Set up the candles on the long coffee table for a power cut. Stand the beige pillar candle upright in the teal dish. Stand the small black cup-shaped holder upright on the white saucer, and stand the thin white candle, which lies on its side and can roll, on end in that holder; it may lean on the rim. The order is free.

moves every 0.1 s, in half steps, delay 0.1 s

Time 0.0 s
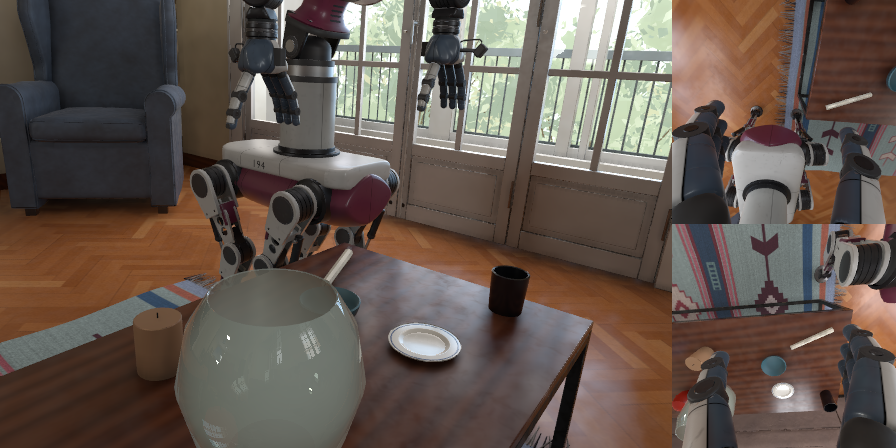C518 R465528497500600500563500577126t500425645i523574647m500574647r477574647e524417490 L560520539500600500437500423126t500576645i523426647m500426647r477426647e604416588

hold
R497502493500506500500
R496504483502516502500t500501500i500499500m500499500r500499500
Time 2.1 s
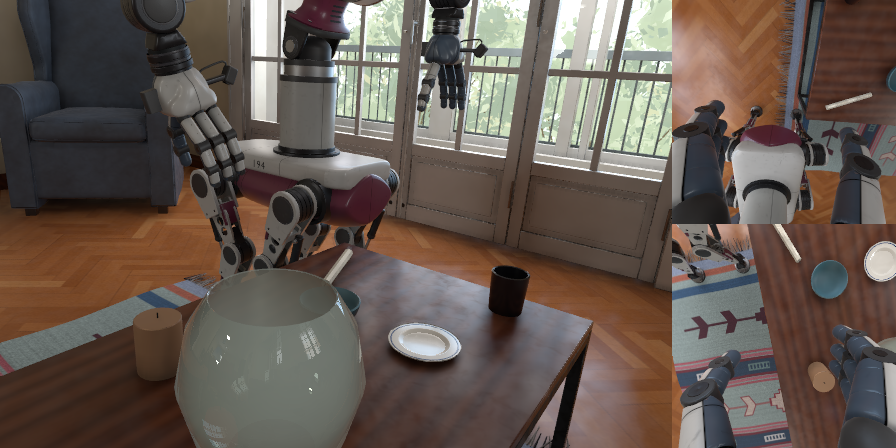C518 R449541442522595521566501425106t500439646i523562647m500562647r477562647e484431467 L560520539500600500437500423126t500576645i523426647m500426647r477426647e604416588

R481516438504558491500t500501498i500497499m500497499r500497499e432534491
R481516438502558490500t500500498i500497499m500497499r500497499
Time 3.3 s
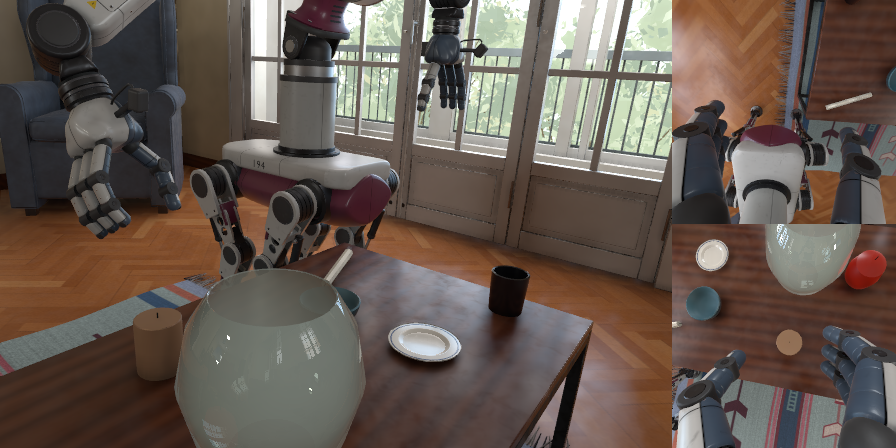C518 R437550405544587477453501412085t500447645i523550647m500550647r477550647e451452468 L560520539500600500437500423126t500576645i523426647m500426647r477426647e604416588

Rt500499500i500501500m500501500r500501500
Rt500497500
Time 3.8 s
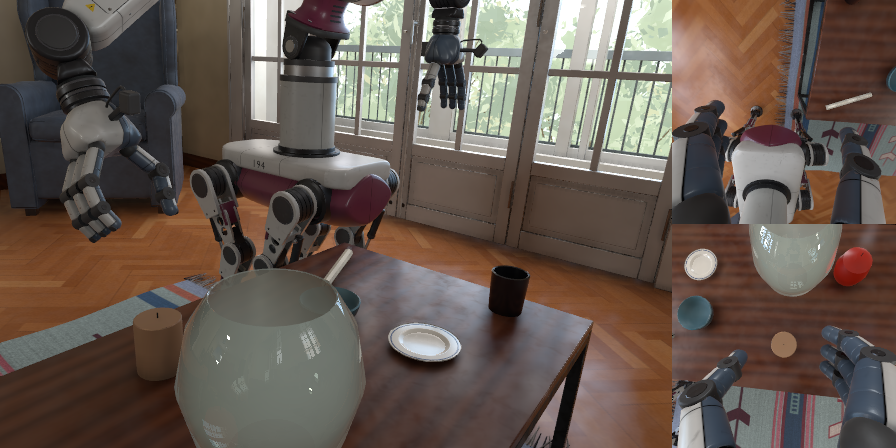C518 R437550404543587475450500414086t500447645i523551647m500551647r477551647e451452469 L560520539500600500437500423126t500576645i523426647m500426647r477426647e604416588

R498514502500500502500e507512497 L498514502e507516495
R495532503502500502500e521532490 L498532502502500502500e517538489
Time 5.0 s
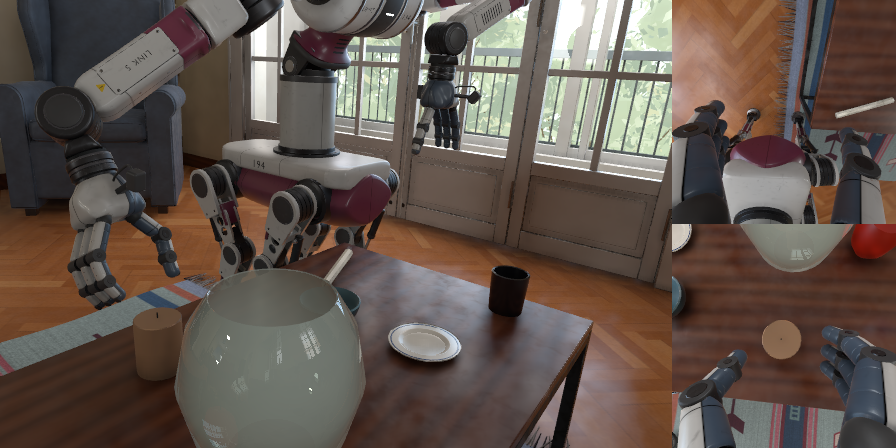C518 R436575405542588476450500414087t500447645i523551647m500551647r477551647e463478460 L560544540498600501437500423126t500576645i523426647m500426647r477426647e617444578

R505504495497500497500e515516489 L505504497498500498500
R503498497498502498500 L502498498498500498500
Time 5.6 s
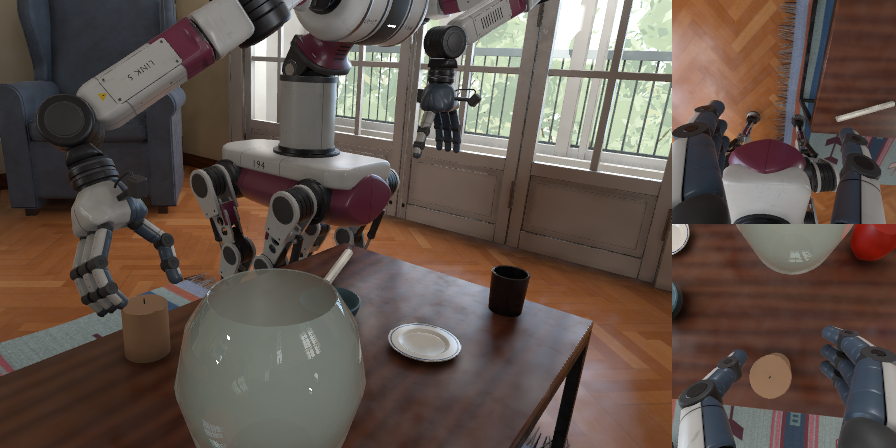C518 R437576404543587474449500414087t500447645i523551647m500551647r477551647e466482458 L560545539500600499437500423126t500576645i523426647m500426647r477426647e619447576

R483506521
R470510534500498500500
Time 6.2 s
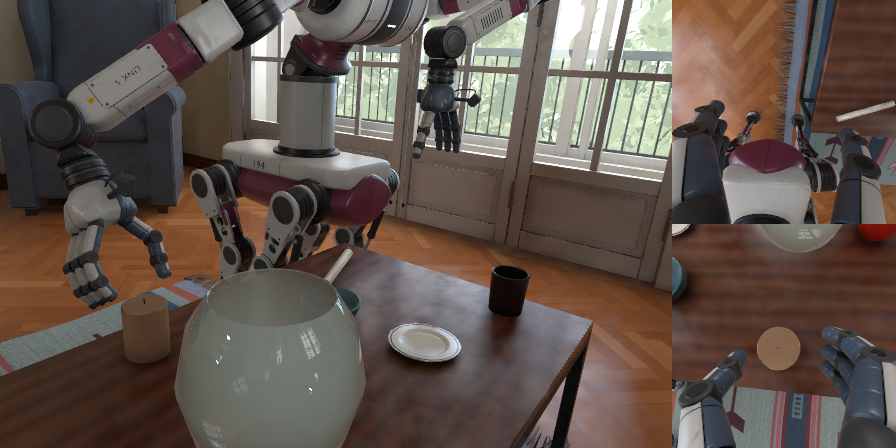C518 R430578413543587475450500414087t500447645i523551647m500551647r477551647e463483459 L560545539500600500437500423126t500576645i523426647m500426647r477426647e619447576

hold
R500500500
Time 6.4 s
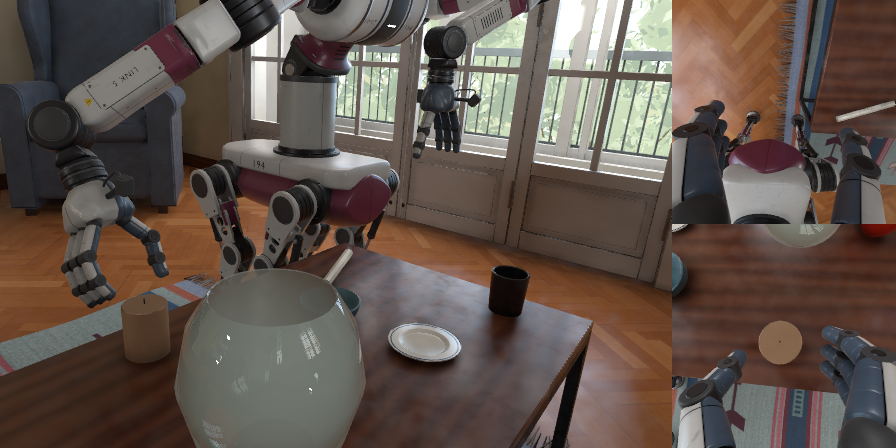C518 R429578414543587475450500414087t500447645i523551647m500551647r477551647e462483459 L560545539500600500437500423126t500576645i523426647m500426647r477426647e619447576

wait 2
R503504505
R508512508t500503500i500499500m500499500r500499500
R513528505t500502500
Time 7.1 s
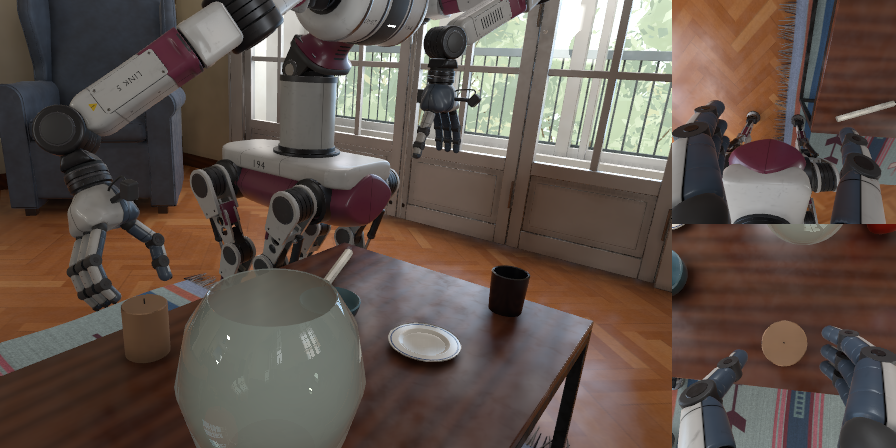C518 R431581415543587475450500414085t500448645i523551647m500551647r477551647e463485459 L560546539500600500437500423126t500576645i523426647m500426647r477426647e619447576

R514548493t500502500i500497500m500497500r500497500
R511536494t500510500i500489500m500489500r500489500
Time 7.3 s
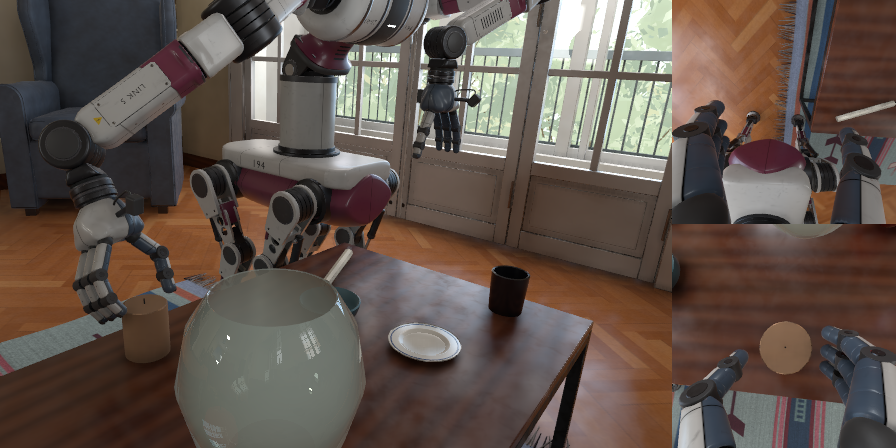C518 R432587415543587475450500413084t500449645i523550647m500550647r477550647e462488461 L560546539500600500437500423126t500576645i523426647m500426647r477426647e619447576

R507524495t500510500i500488500m500488500r500488500
Ri500488500m500488500r500488500
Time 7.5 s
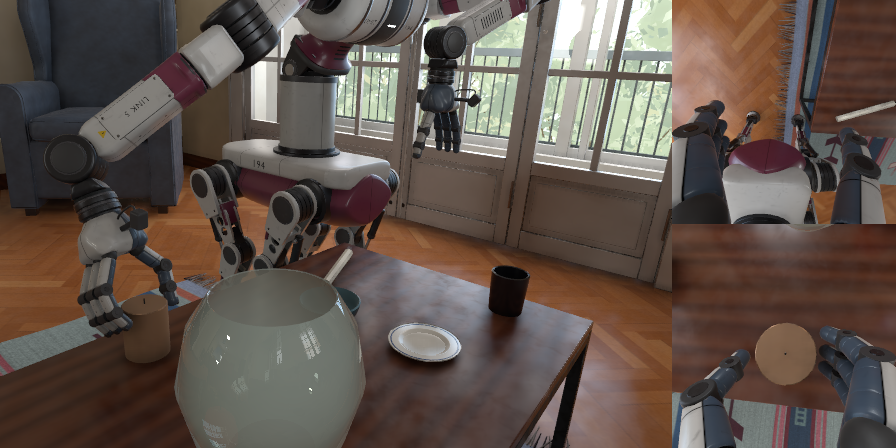C518 R434591414543587475450500413078t500451645i523547647m500547647r477547647e462492462 L560546539500600500437500423126t500576645i523426647m500426647r477426647e619448576

Rt500506500i500488500m500488500r500488500
Rt500505500i500490500m500501500r500490500
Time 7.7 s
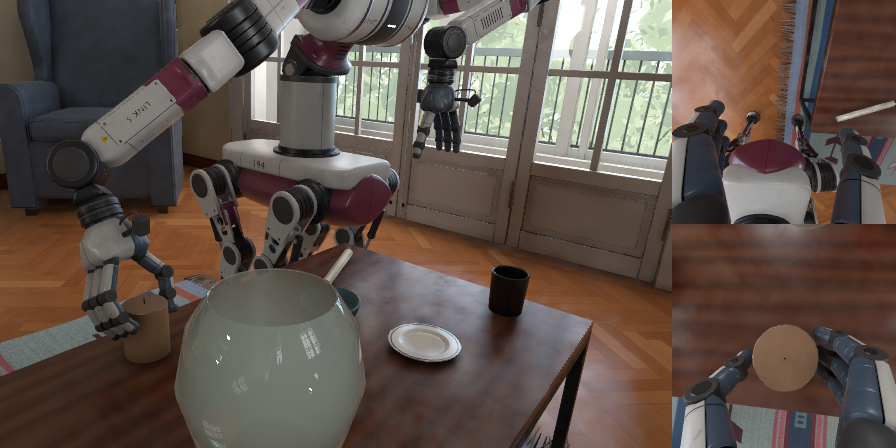C518 R434592414543587475450500413064t500458645i523539647m500540647r477539647e461493463 L560546539500600500437500423126t500576645i523426647m500426647r477426647e619447576

Rt500503500i500495500r500495500
Rt500500499i500501500m500499500r500500499
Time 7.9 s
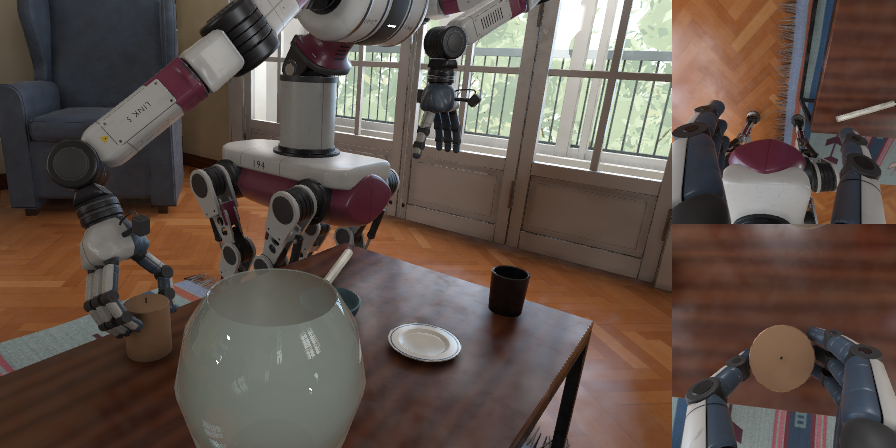C518 R434592414543587475450500414060t500459645i523532647m500537647r477533647e461493463 L560546539500600500437500423126t500576645i523426647m500426647r477426647e619447576

Rt500505499i500499500m500495500r500498500
Rt500510498i500496499m500492499r500495499
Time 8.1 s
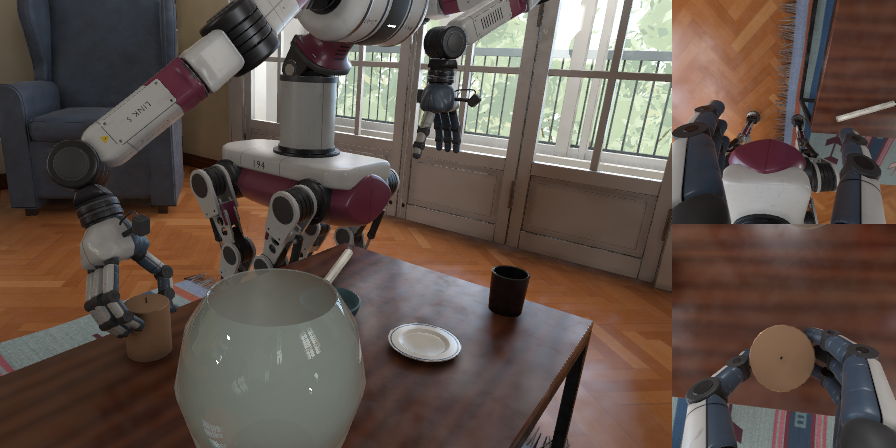C518 R434592414543587475450500414063t500459645i523531647m500539647r477533647e461493463 L560546539500600500437500423126t500576645i523426647m500426647r477426647e619447576

Rt500513498i500494499m500492499r500493499
Ri500495499
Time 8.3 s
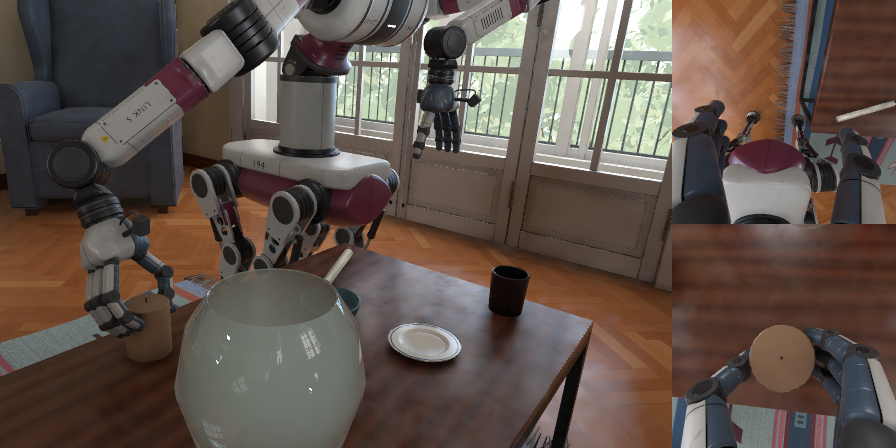C518 R434592414543587475450500414058t500460645i523530646m500536647r477532646e461493463 L560546539500600500437500423126t500576645i523426647m500426647r477426647e619448576

R500500500t500513498i500494499m500492499r500492499
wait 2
R500486500i500495499m500492499
R502468500
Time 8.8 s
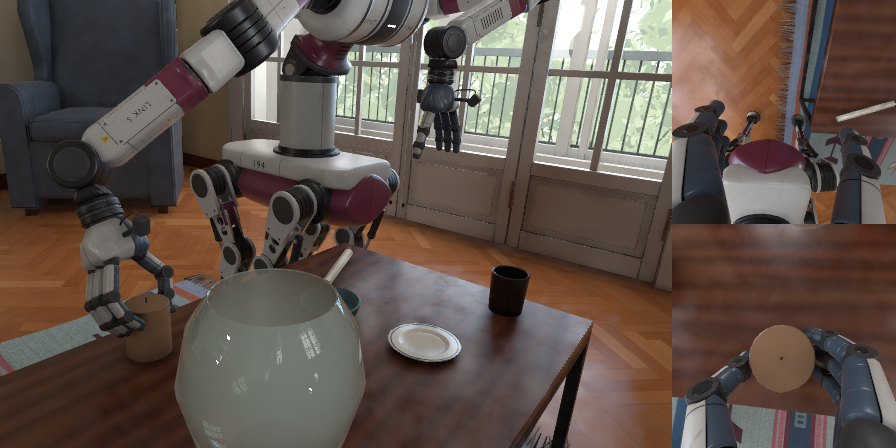C518 R434592414543587475450500414058t500460645i523530646m500536647r477532647e461493463 L560546539500600500437500423126t500576645i523426647m500426647r477426647e619448576

R507442504
R518426510500498500500
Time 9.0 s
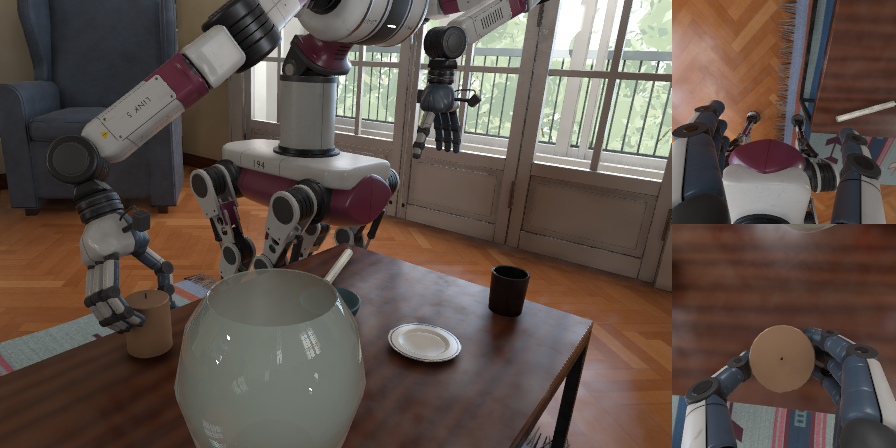C518 R434588414543587475450500414058t500460645i523530646m500536647r477532647e465487460 L560546539500600500437500423126t500576645i523426647m500426647r477426647e619448576

R542434524500494500500
R567452539500490498500
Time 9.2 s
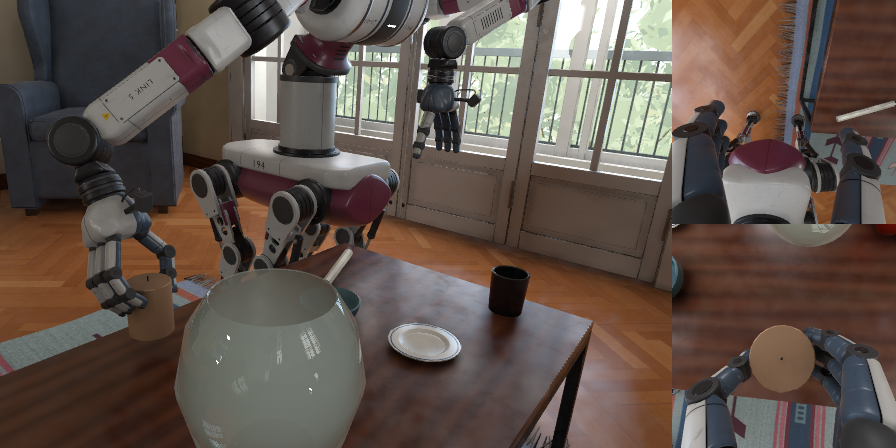C518 R436582415543587475450499413058t500460645i523530646m500536647r477532647e467483458 L560546539500600500437500423126t500576645i523426647m500426647r477426647e619447576

R584472547500486498500
R591486551502484500500
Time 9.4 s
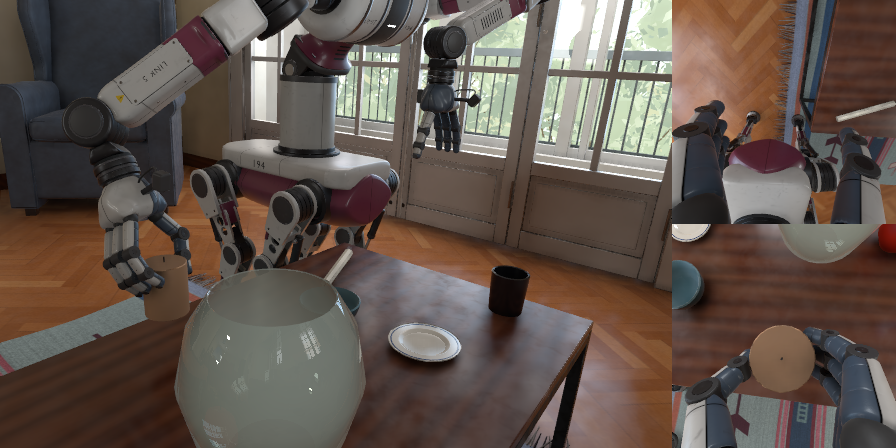C518 R442576418544587476453499412058t500460645i523530646m500536647r477532647e475477456 L560546539500600500437500423126t500576645i523426647m500426647r477426647e619448576

R595494554502484500500
R597496554502486498500
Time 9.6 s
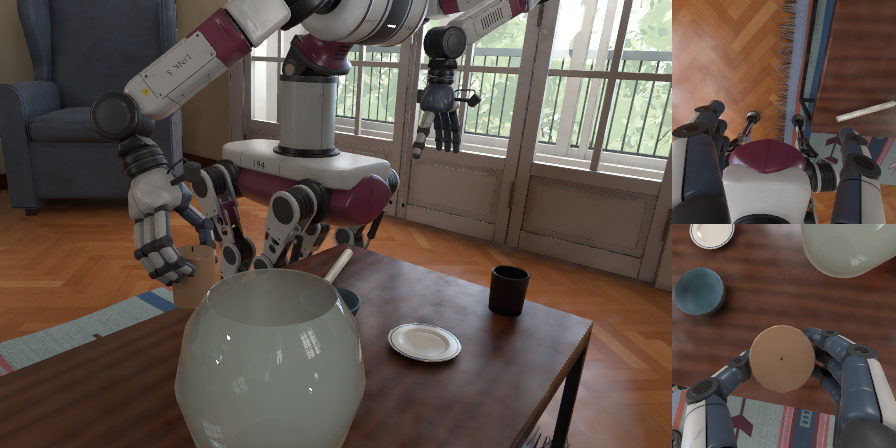C518 R452575424545587478457499409058t500460645i523530646m500536647r477532647e484474455 L560546539500600500437500423126t500576645i523426647m500426647r477426647e619448576

R595494554500486498500
R591494553500486498500
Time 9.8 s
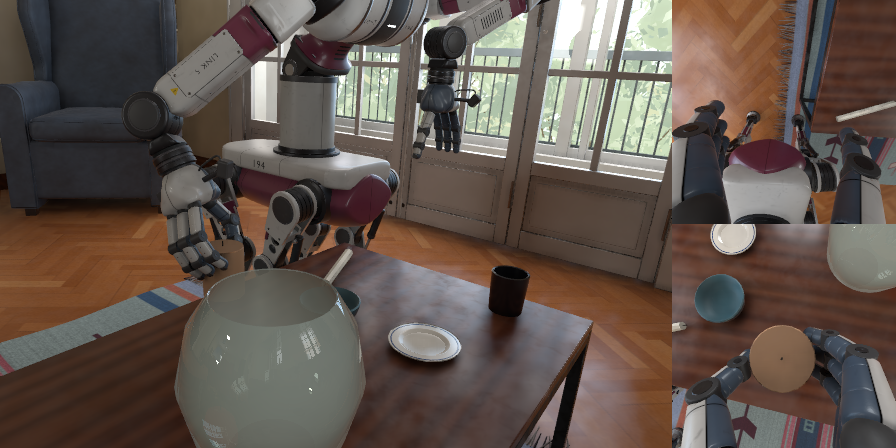C518 R462574429546587480462499408058t500460645i523530646m500536647r477532647e493471455 L560546539500600500437500423126t500576645i523426647m500426647r477426647e619448576

R580496546502488500500
R564496537502490500500
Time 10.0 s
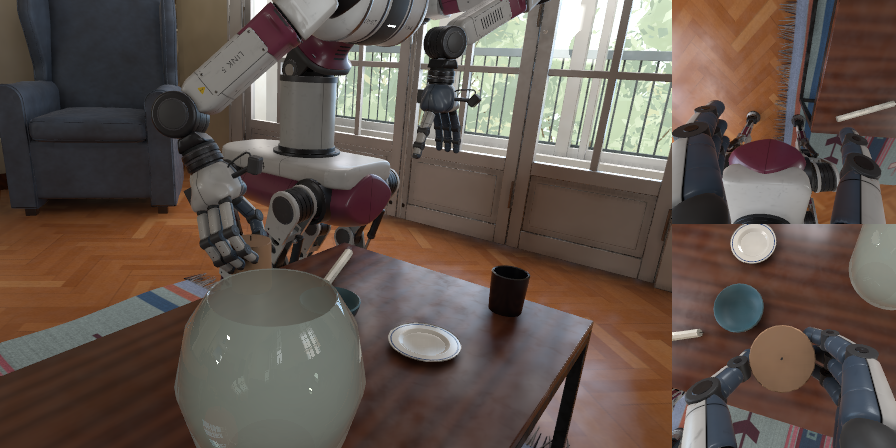C518 R471573435547586482466499406058t500460645i523530646m500536647r477532647e500468457 L560546539500600500437500423126t500576645i523426647m500426647r477426647e619448576

R542496522502492498500
R520498511
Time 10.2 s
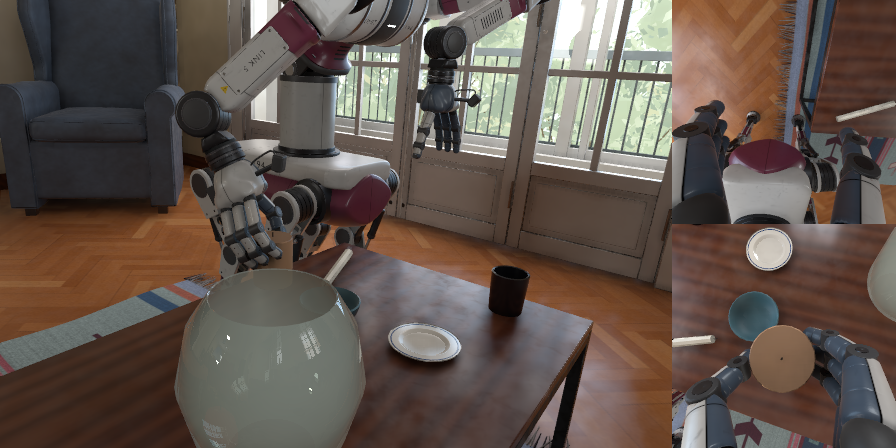C518 R480573439547587485470499405058t500460645i523530646m500536647r477532647e508466459 L560546539500600500437500423126t500576645i523426647m500426647r477426647e619448576

R507500506
hold
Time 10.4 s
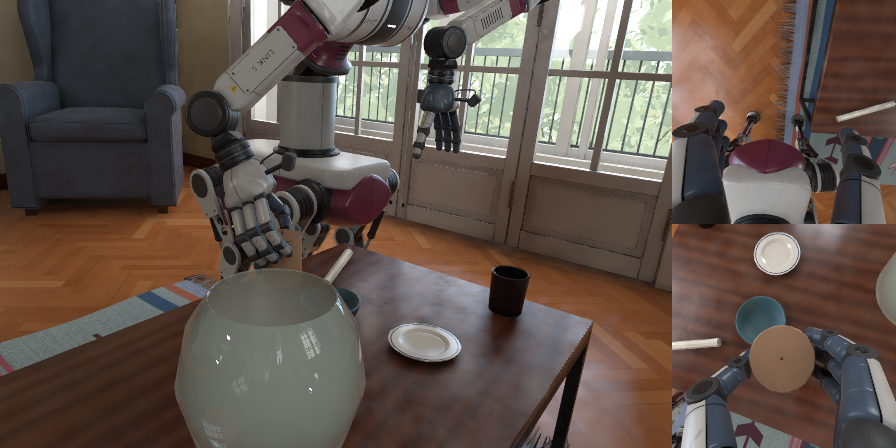C518 R481573440548587486471500404058t500460645i523530646m500536647r477532647e508466459 L560546539500600500437500423126t500576645i523426647m500426647r477426647e619448576

hold
hold
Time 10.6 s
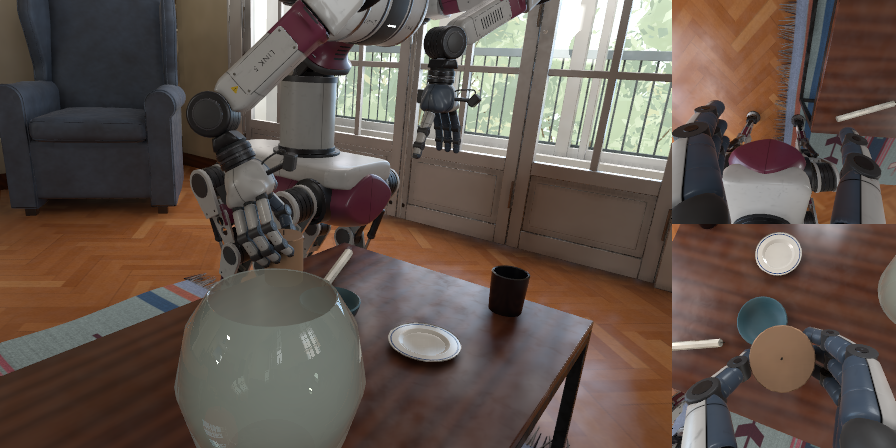C518 R481573440548587486471500404058t500460645i523530646m500536647r477532647e508466459 L560546539500600500437500423126t500576645i523426647m500426647r477426647e619448576

R512504503
R525510508
R546518516
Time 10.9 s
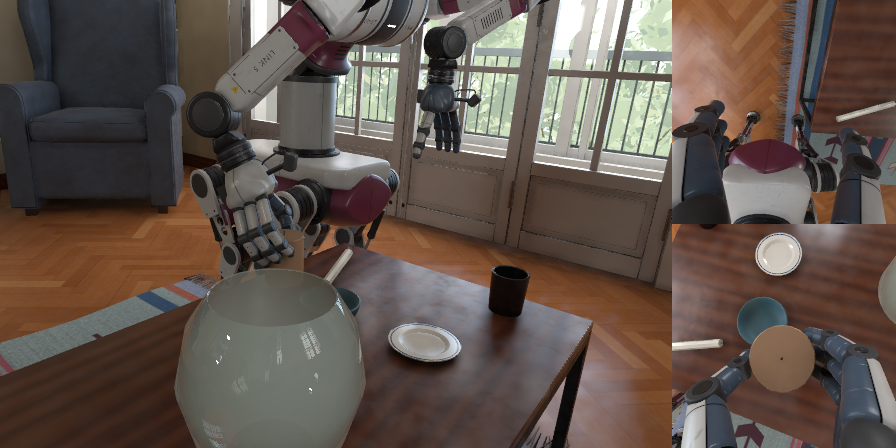C518 R482573440548587486471500404058t500460645i523530646m500536647r477532647e509466459 L560546539500600500437500423126t500576645i523426647m500426647r477426647e619448576

R560526524
R566532525
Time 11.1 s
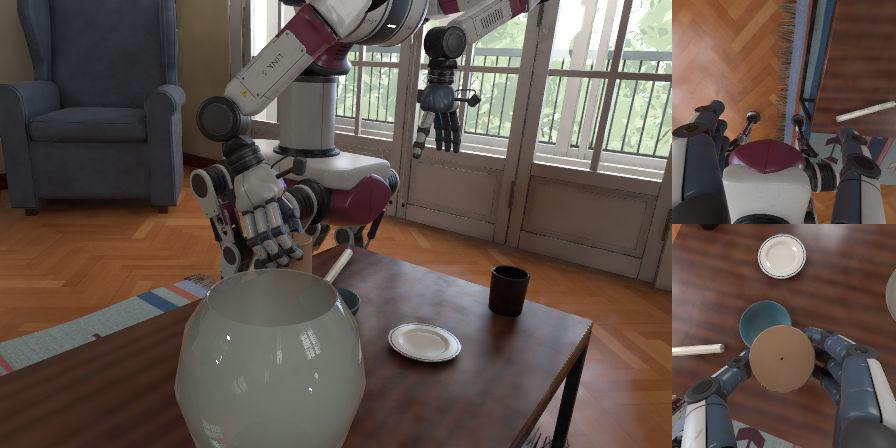C518 R487575442548587486471500404058t500460645i523530646m500536647r477532647e511466460 L560546539500600500437500423126t500576645i523426647m500426647r477426647e619448576

R563534522
R548538517e529524519
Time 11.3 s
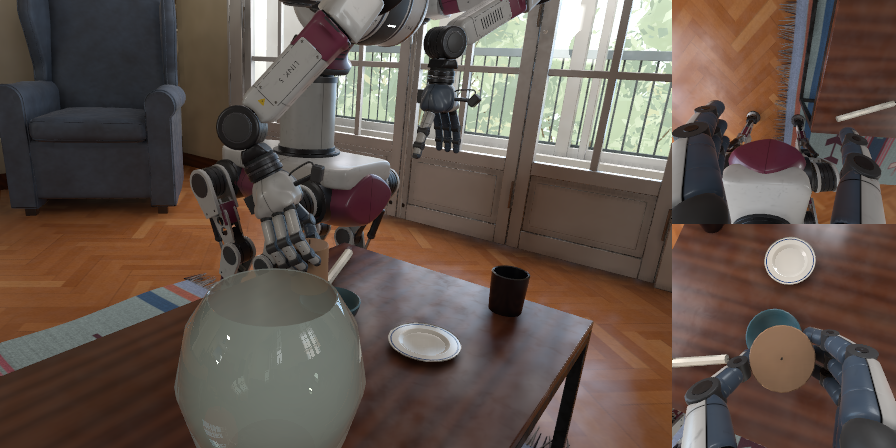C518 R494579444548587486471500404058t500460645i523530646m500536647r477532647e515467462 L560546539500600500437500423126t500576645i523426647m500426647r477426647e619448576

R528542510
R511540507
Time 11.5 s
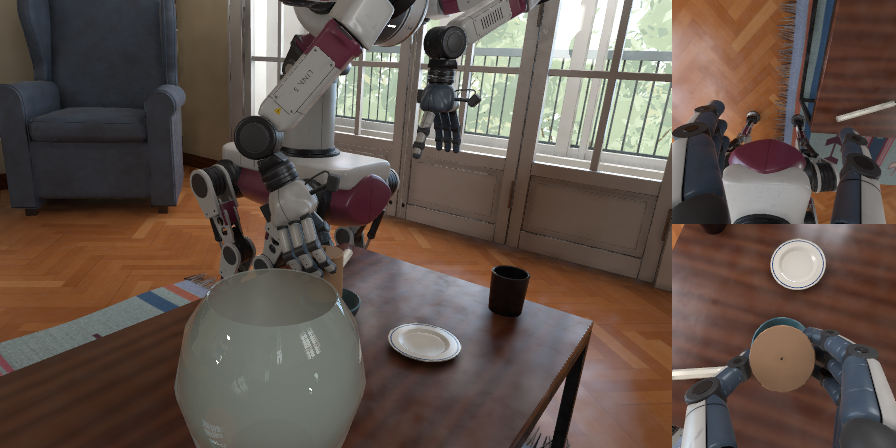C518 R499583446548587486471500404058t500460645i523530646m500536647r477532647e518469464 L560546539500600500437500423126t500576645i523426647m500426647r477426647e619447576

R505532503
R500520500
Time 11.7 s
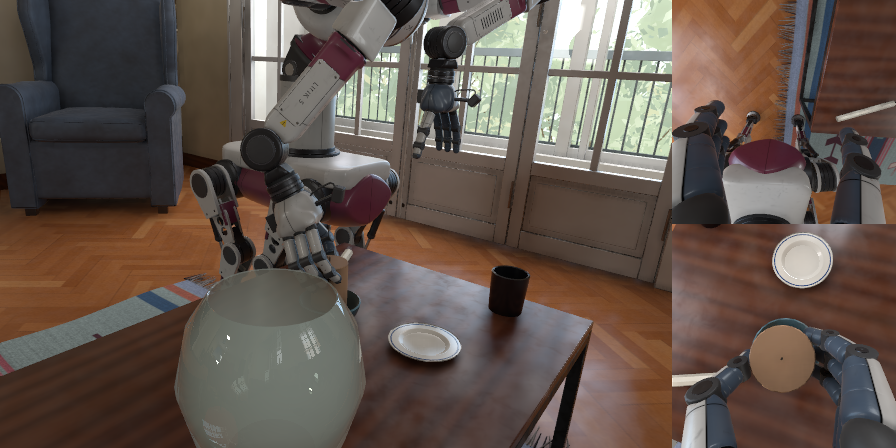C518 R501588447548587486472501404058t500460645i523530646m500536647r477532647e519473465 L560546539500600500437500423126t500576645i523426647m500426647r477426647e619447576

R500512500t500509499i500496499m500494499r500494499
R500506500t500503500i500499500m500498500r500498500
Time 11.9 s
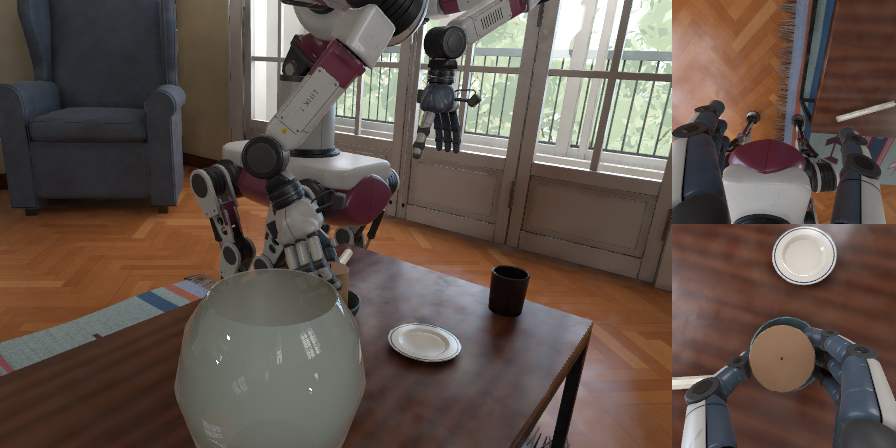C518 R501590447548587486472500404058t500460645i523530646m500536647r477532647e518475465 L560546539500600500437500423126t500576645i523426647m500426647r477426647e619447576

R498506500500500502500t500499500i500501500m500501500r500501500
Rt500498500i500503500m500503500r500503500 L500500500
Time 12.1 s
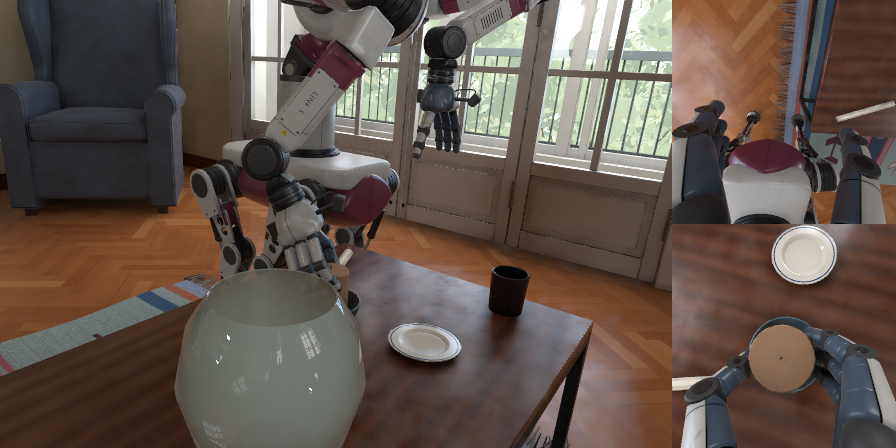C518 R501590447548586486471500404059t500460645i523530646m500536647r477532647e518475465 L560545539500600500437500423126t500576645i523426647m500426647r477426647e619447576

Rt500497500i500504500m500504500r500504500
Rt500496500i500505500m500505500r500505500
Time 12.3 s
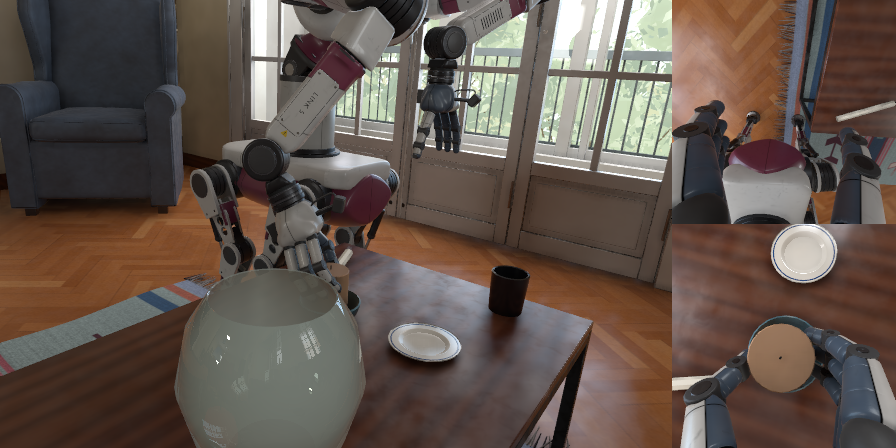C518 R501591447548587486471500404061t500458645i523531646m500537647r477533647e518476465 L560546539500600500437500423126t500576645i523426647m500426647r477426647e619447576

Rt500493500i500512500m500506500r500510500
Rt500495500
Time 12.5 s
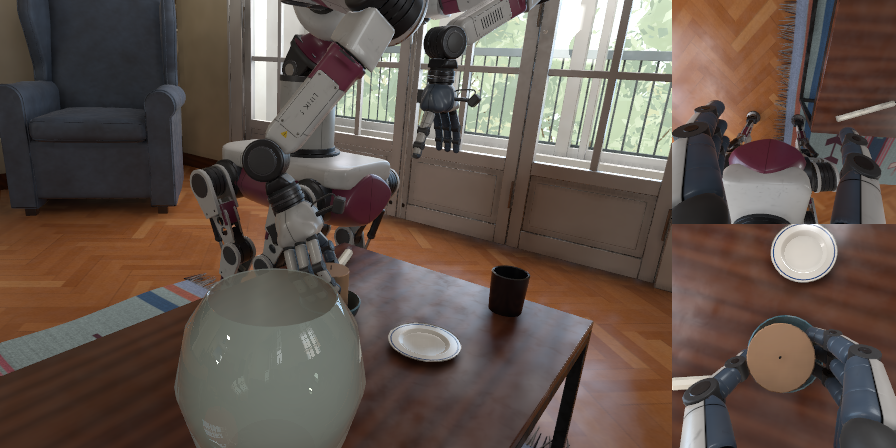C518 R501591447548587486471500404066t500457645i523534646m500540647r477536647e518476465 L560545539500600500437500423126t500576645i523426647m500426647r477426647e619447576

Rt500499500
R500496500i500504500m500502500r500503500
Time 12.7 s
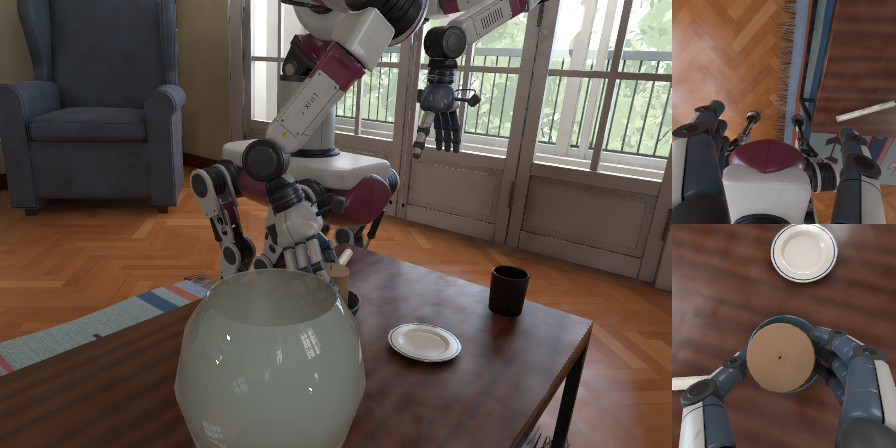C518 R501591447548587486471500404072t500453645i523541647m500543647r477542647e518476465 L560545539500600500437500423126t500576645i523426647m500426647r477426647e619447576

R496482501t500501500
R491462504t500499500i500502500m500502500r500502500
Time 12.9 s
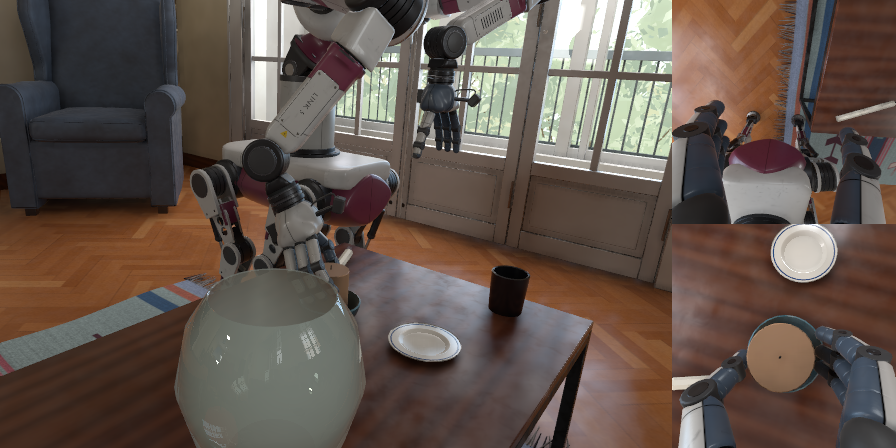C518 R501591447548587486471500404073t500453645i523544646m500544647r477544647e518476465 L560545539500600500437500423126t500576645i523426647m500426647r477426647e619447576

R486434507t500499500
R492416510500502500500t500498500i500503500m500503500r500503500
